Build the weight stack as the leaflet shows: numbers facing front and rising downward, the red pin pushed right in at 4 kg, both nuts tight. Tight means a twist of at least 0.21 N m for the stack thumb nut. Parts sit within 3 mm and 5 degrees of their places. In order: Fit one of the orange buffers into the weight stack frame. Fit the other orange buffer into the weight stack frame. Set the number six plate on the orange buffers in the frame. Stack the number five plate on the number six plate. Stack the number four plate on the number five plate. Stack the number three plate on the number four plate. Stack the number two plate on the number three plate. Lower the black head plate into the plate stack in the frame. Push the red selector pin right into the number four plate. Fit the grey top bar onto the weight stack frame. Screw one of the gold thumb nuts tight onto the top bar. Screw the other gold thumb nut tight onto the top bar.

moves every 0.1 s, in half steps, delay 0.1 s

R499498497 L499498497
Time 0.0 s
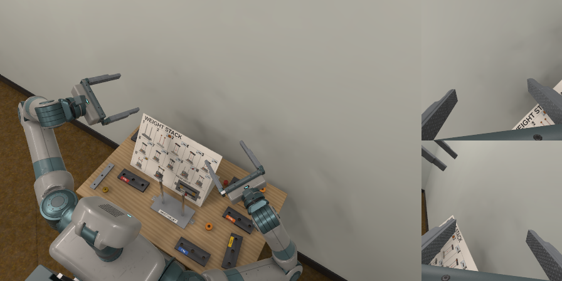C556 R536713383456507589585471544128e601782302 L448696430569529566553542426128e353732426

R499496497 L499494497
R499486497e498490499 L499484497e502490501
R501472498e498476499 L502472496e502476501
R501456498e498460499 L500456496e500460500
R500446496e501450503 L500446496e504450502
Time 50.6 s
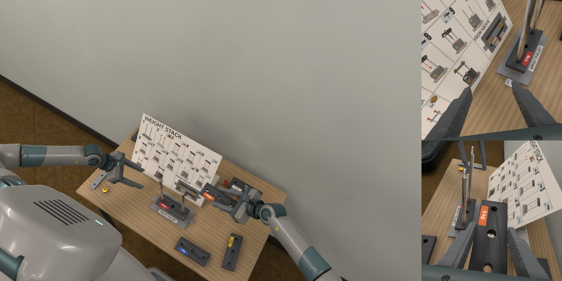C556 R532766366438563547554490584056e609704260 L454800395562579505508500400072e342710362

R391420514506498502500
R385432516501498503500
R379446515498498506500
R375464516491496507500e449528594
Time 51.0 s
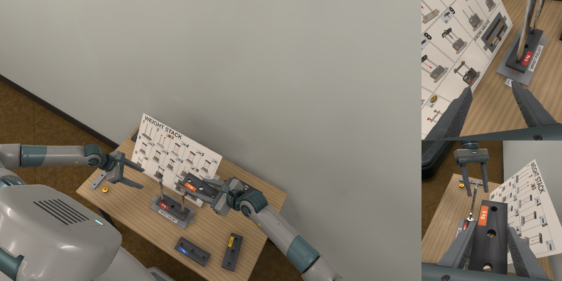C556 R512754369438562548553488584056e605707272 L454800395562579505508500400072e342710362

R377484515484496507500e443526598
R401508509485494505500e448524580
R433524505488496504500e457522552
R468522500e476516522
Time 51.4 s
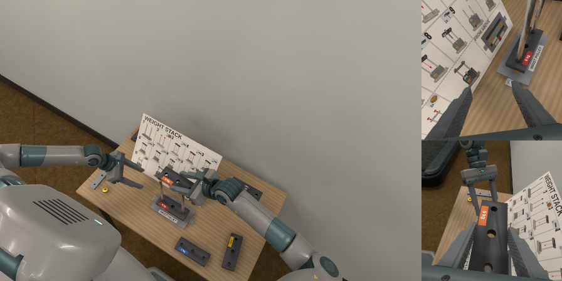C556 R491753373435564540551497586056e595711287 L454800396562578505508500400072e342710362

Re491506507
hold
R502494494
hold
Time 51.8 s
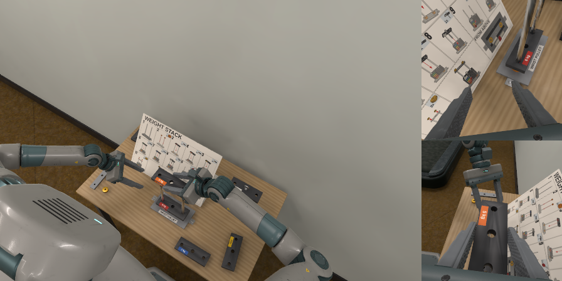C556 R488756373434565539550500586056e594712288 L454800395562579505508500400072e342710362

R500494496501500503500
hold
R502500494
R502512494501500503500
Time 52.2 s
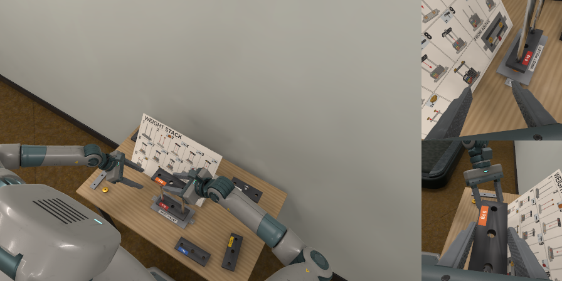C556 R488756373434564539550500586056e594713287 L454800395562578505508500400072e342710362

R502522494
R500528494503500503500
R502528496
R502528496
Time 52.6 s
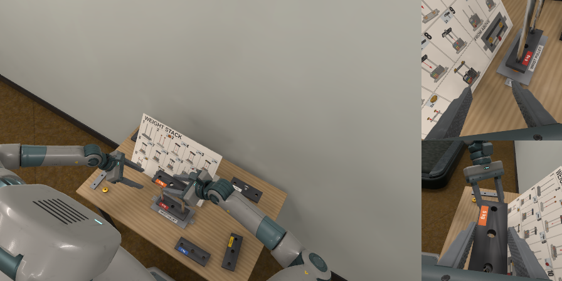C556 R488761372433564539550500586056e593716285 L454800395562578505508500400072e342710362

R502520496
hold
hold
hold
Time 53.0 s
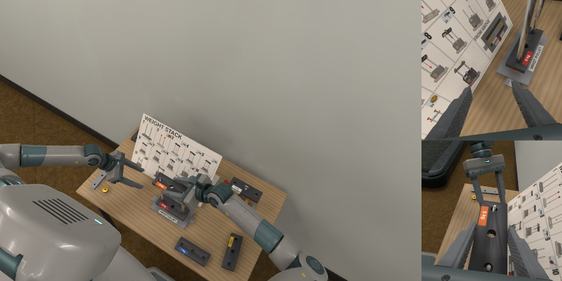C556 R488766372433563539550500586056e592717284 L454800395562578505508500400072e342710362

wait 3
R502492494
hold
hold
R500492496
hold
hold
R502522496
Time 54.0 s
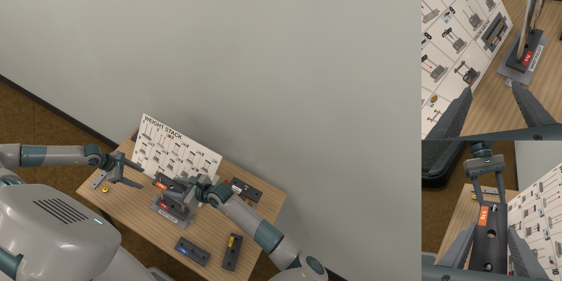C556 R488765372433563539550500586056e592717284 L454800396562578505508500400072e342710362

R502552496e488516497
R502588494e479528494
R502606494e472534495
R502618494e466540495
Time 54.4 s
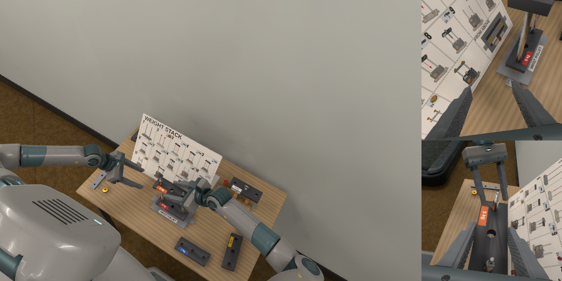C556 R488779372433563539550500587056e589722283 L454800395562579505508500400072e342710362

R502622494e462540497
R504620495
R504614495
R502592494
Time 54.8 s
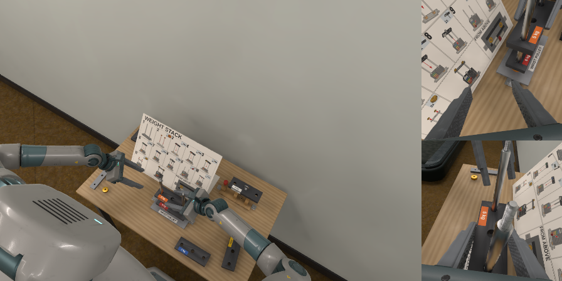C556 R488802372433563539550500586056e582729282 L454800395562579505508500400072e342710362

R502568496
R502546496
R502532496
R502516494
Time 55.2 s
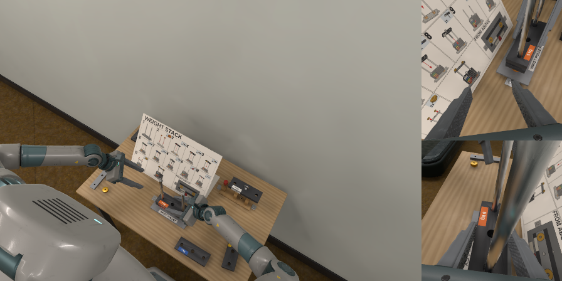C556 R488814372433563539550500586056e577734282 L454800395562579505508500400072e342710362

R502504496
hold
hold
hold
R502502496498500499516
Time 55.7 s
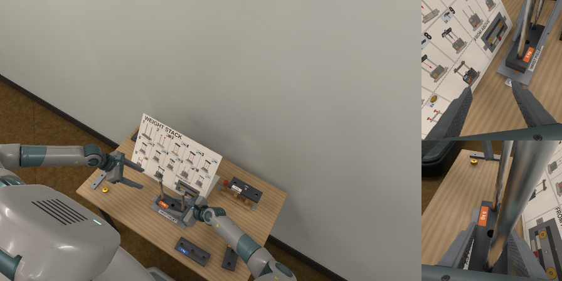C556 R488814372433563539550500586056e576734282 L454800395562578505508500400072e342710362

hold
hold
hold
R513492490
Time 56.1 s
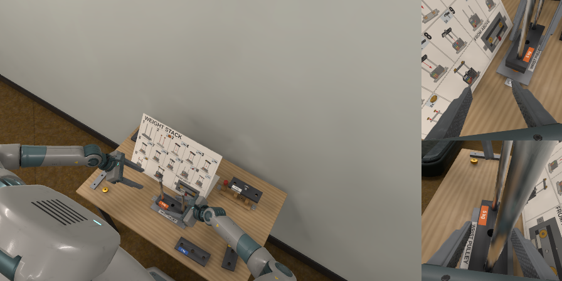C556 R488815372433563539550500586072e576734282 L454800395562578505508500400072e342710362

R535482478
R561468462502502501500
R581454449502506505500
R583444445506514511500
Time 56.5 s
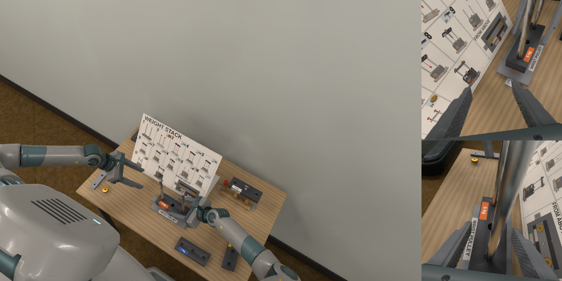C556 R497810367433563540552500586072e584731275 L454800395562578505508500400072e342710362

R572438450510524519500
R559436455512530524500
R553438459512534524500
R553444459512536522500
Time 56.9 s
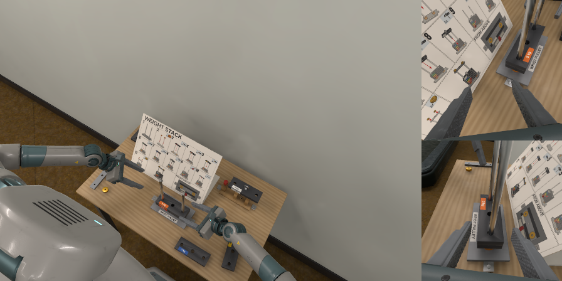C556 R509801359434553552563502578072e593728255 L454800395562578505508500400072e342710362

R558452459514538519500
R563462457513540516503
R568472455512542513500
R574486452508544507500e503488408
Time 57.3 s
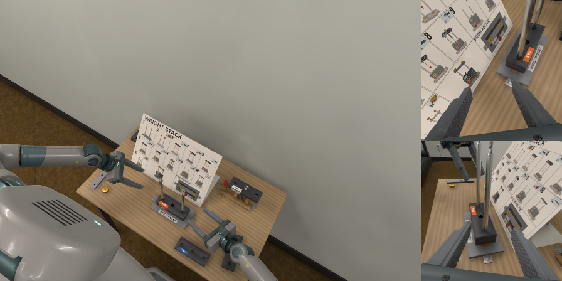C556 R520793352443542571579505561075e594728234 L454800395562578505508500400072e342710362

R579500450505544504500e515474433
R583514450500544500504e519468454
R580526448496544498500
R577536449493544497500
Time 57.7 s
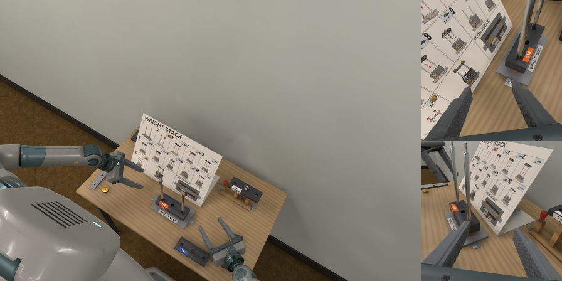C556 R534794343463539584593506537079e597723224 L454800395562578505508500400072e342710362

R573542448489542495500
R564542449487540495500
R557542450485540494500
R548542452483540495503
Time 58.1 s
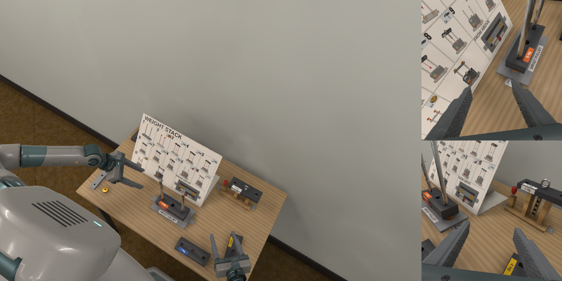C556 R547801334487546588599505512079e596722218 L454800395562578505508500400072e342710362

R541544452480540496500
R534542453480540496500
R528542453479540498500
R522538457479536498500
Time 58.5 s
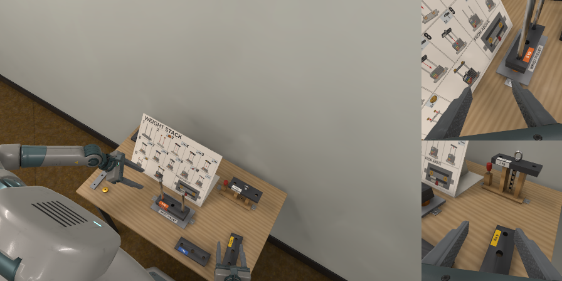C556 R554809326510556582599503486082e593725217 L454800395562579505508500400072e342711362

R517530464483530499500
R511520474487520499500
R505510487
hold
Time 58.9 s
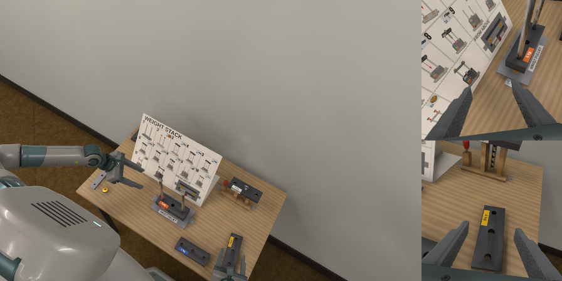C556 R557814320523564573595500470082e591728217 L454800395562579505508500400072e342711362

hold
hold
R499498497
hold
R499500497
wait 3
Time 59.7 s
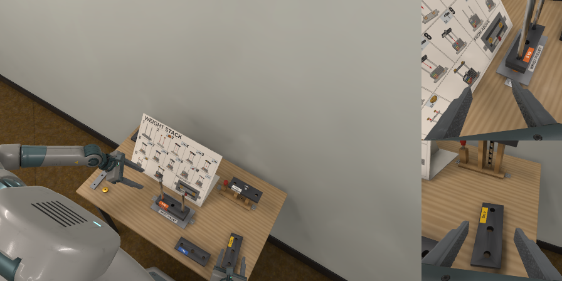C556 R557815320524564573595500469082e590728217 L454800395562579505508500400072e342711362

R503512510
R506526522
R509540532500502500500
R511546532
R508544527
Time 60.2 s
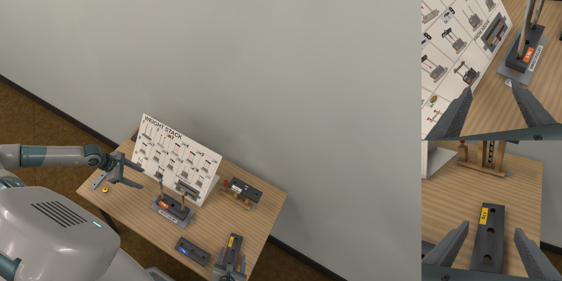C556 R558820324524564573595500469082e588732222 L454800395562579505508500400072e342711362

R507536520e491514527
R503520510
hold
R500500500
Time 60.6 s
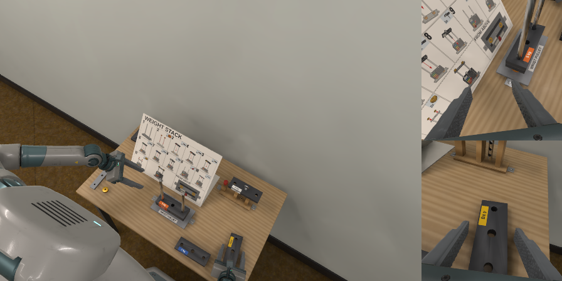C556 R559826328525564573595500468082e586734225 L454800395562579505508500400072e342710362

R501498498500500500463
hold
hold
hold
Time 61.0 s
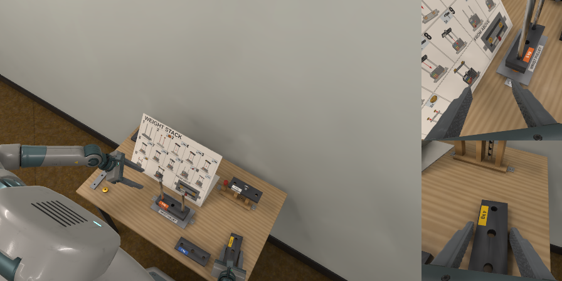C556 R559826328524564573595500468055e587733225 L454800395562579505508500400072e342710362

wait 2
R500470500
R498440504504496502500
R494406519512486503500
R488388530520476504500
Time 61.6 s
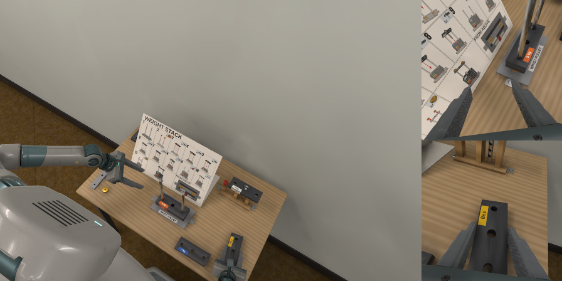C556 R559818329522564574596501471056e590730224 L455800395562579505508500400072e342710362

R484386539524470504500
R483388543527466507500
R480394544529466510500
R481394542528466511500
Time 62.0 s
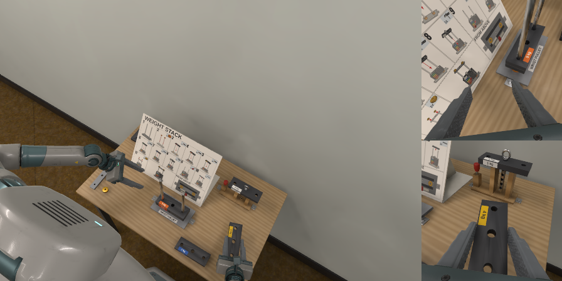C556 R556799337502552586599509492056e598720220 L454800395562579505508500400072e342710362

R479394541526466511500
R479392541526464511500
R474390543525462512500e510482491
R467390543523462512500e495504487
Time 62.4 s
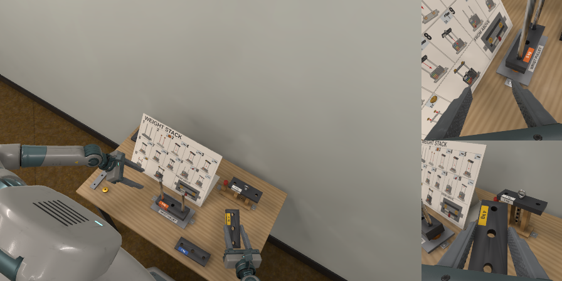C556 R553783344482539590598515513056e601714218 L454800395562579505508500400072e342710362

R461394542518462509500e473532480
R457400541515462506500e460550488
R455402540513462501500e469544513
R447400541515460500500e488530540
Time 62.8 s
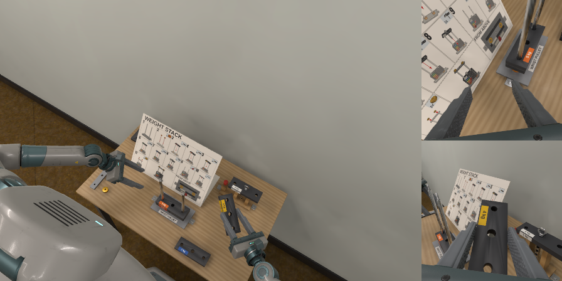C556 R546766351457529585590517539056e598719217 L454800395562579505508500400072e342711362

R438404540514460497500e504514564
R432414539512460492500e514504581
R422426537507460488500e521494597
R409440536504460484500e519490612
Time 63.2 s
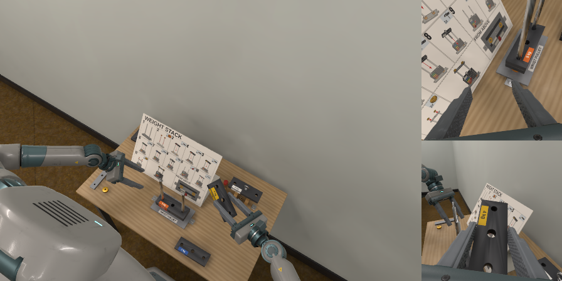C556 R535750359437526573578511562056e600720230 L454800395562579505508500400072e342711362

R397458536499462480500e516486625
R387476534495466476500
R381494531490472472500
R380510529484476470500
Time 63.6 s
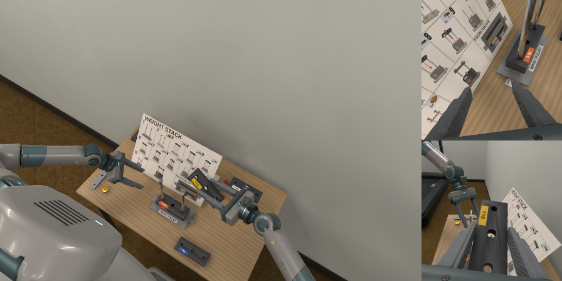C556 R516745366426538556562503579056e602717254 L454800395562579505508500400072e342711362

R380524524483480467500
R385532522483484467500
R407540516487490473500
R436540508490494481500
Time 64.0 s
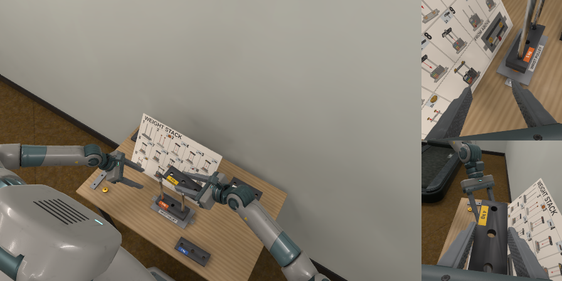C556 R495750371431559542552500585056e594718280 L454800396562579505508500400072e342710362

R468530500
R489510495
hold
hold
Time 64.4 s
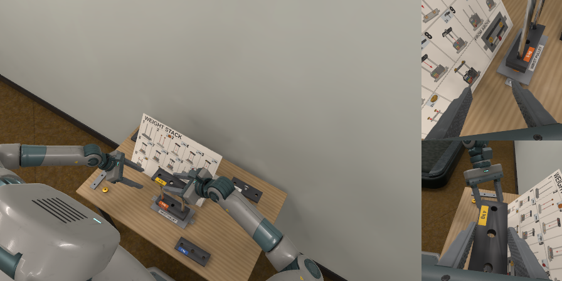C556 R488756372434565539550500586056e590720284 L454800395562578505508500400072e342710362

R502494496
R501496498
R499508497
R500524496
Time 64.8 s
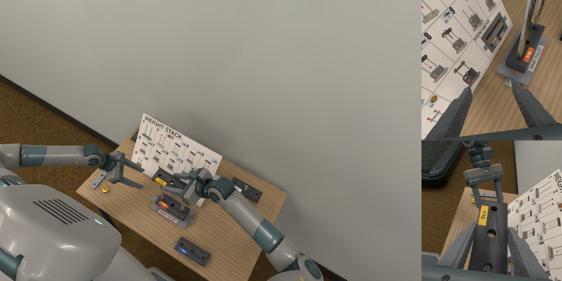C556 R488756373434564539550500586056e590721284 L454800395562578505508500400072e342710362

R500538494
R502542494
R502554496
R502570496
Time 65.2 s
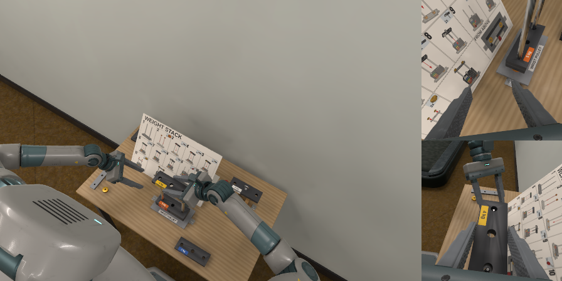C556 R488764372434564539550500586056e588724281 L454800395562578505508500400072e342710362

R502588496
R502602496
R502608496
R502610496e467530495
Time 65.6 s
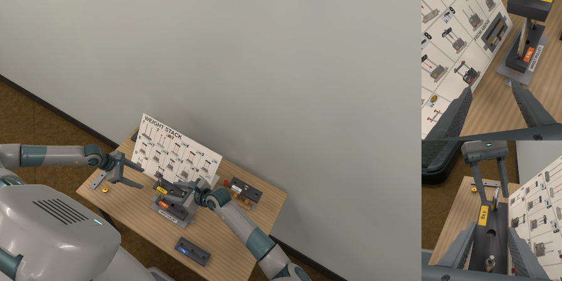C556 R488784373434564539550500586056e583730278 L454800395562579505508500400072e342710362

R502606496e468526500
R502600496
R502580496
R502560494
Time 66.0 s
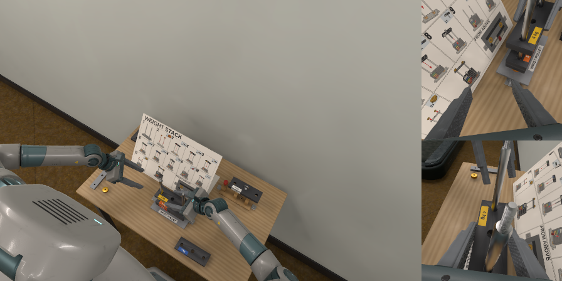C556 R488802373434564539550500586056e577735278 L454800395562578505508500400072e342710362

R502538496
R502528496
R503514497
hold
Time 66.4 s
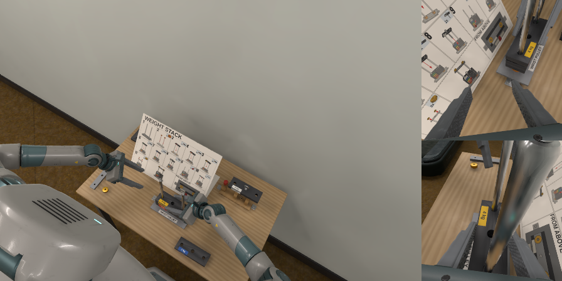C556 R488811373434564539550500586056e574737278 L454800395562578505508500400072e342710362

hold
hold
R502498496500500500516 L479504515501492503500
R505502493 L453508535501484503500
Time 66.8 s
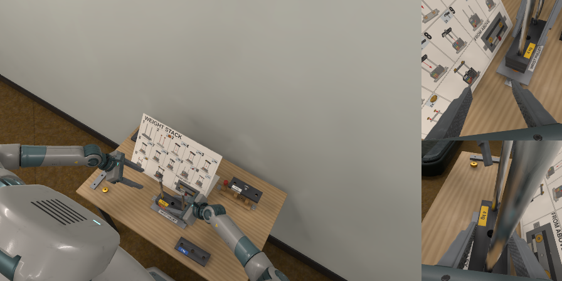C556 R488811373434564539550500586056e574737278 L454800395562578505508500400072e342710362

R525492482 L426514558499476502500
R548478468 L414518573500472500505
R568454455 L409520586501468503500
R573434448500500500500 L411522591501466503507e488482502
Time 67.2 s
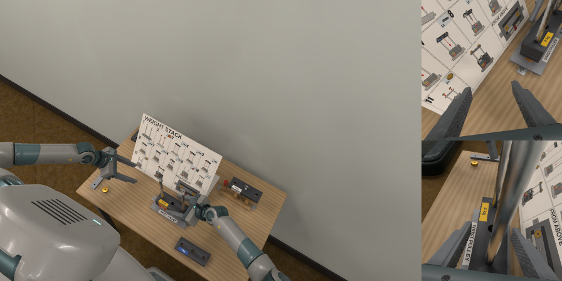C556 R494808369434564539551500586072e580735273 L441803407560579514523500403077e337706360

R567410458499502497500 L415520597501464503500
R559396477497502497500 L421520604499462502511
R566398501496502494500 L429520609499462502500
R583412519494504493500 L440520616499462502510
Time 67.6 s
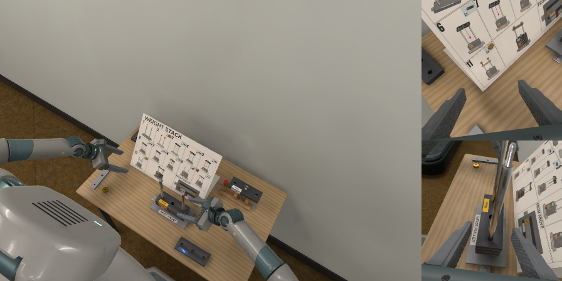C556 R506792363436566539552500586072e593725266 L426807425554580526544500410095e337705361

R603432529492506488500 L455520620501462503500
R611450530489508485500 L473518623501462503507
R600468524488508482500e534444523 L499516625501462503500
R578484515486508481500 L519514622498462504500
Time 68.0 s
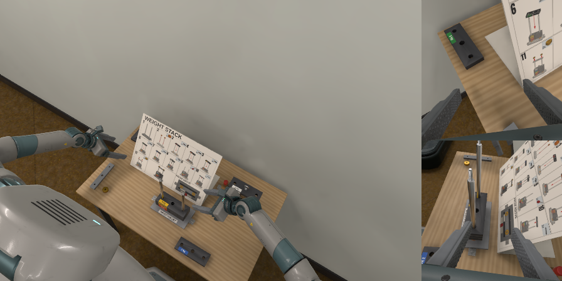C556 R524781369443573538555500583072e601715268 L418811447546580538564499423112e346712365

R547494506491506485500 L540510620498464504500
L553508614501466503500
L566506607501468503500
L573504597501470503503
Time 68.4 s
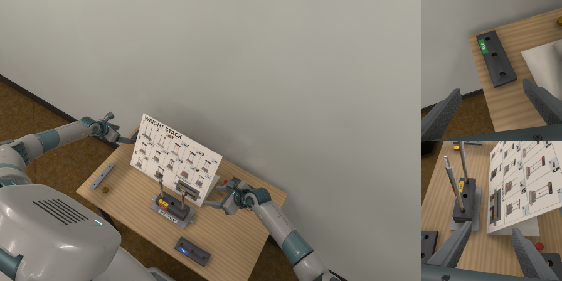C556 R532780370450579536558500582072e603711271 L425814469536581546579499439112e366722373

L568500582501474503500
L555498561501480503500
L535496536501488503500
L515496515
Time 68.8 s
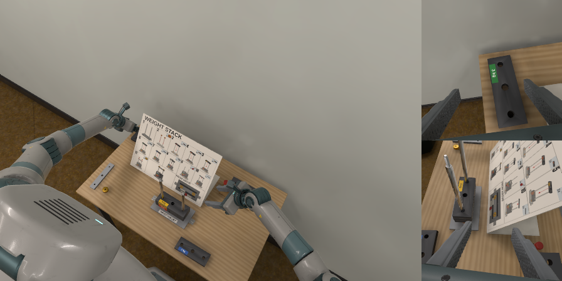C556 R532780370450579536558500582072e603711271 L437815484528582550587500452115e384725379

hold
hold
hold
hold
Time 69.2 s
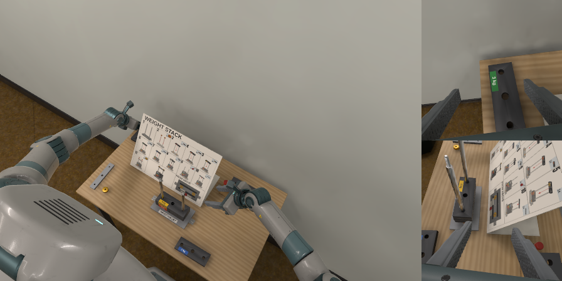C556 R532780370450579536558500582072e603711270 L437815484527582551588500452115e385725380

hold
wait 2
L499494497
hold
hold
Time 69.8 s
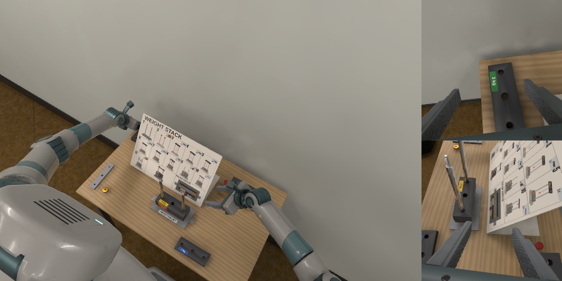C556 R532780370450579536558500582072e603711270 L437815484527582551588500452115e385725380

L501496498
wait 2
L499522493
L497546490
L500560496
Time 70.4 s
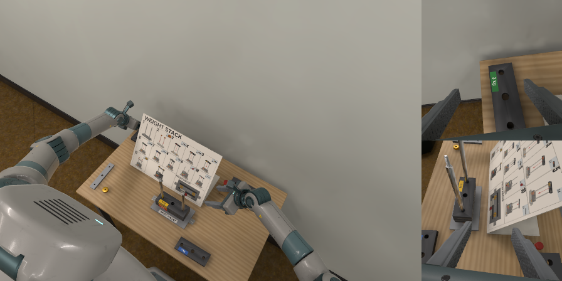C556 R532780370450579536558500582072e603711270 L437817484527582551588500452115e387726380

L505552504
L506532507
L504512502500498500500
hold
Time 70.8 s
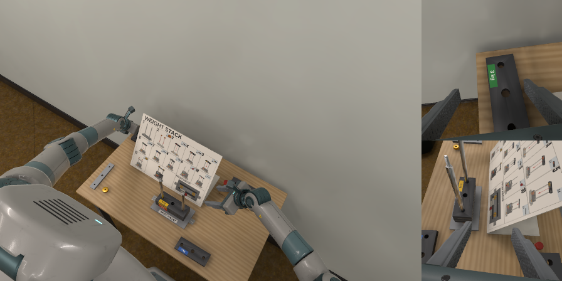C556 R532780370450579536558500582072e603711270 L438826485528582550588500452115e397727381

L500496496500500500460
L498496495500500500460
L497496497500500500460
L494496498500500500470
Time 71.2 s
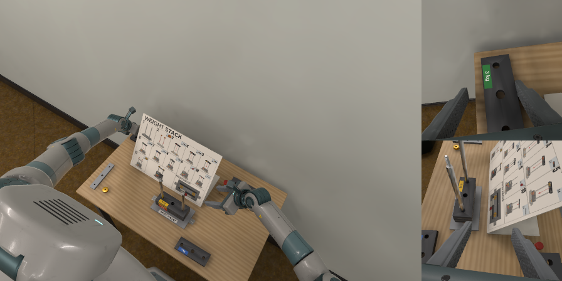C556 R532780370450579536558500582072e603711270 L439826485528582550588500452064e397727381

hold
hold
R499498497
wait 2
L494468498500498500500
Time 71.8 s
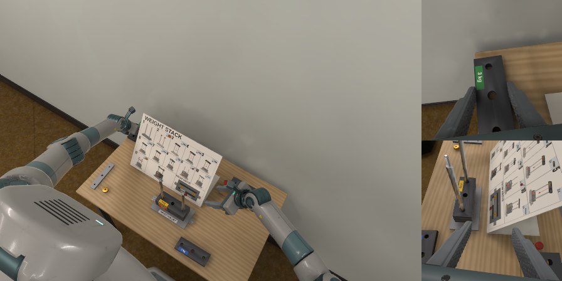C556 R532780370450579536558500582072e603711270 L438826485528582550588500452056e397727381

L490440498
L474404505499492502500
L456382501497484503500
L438374498494478504500
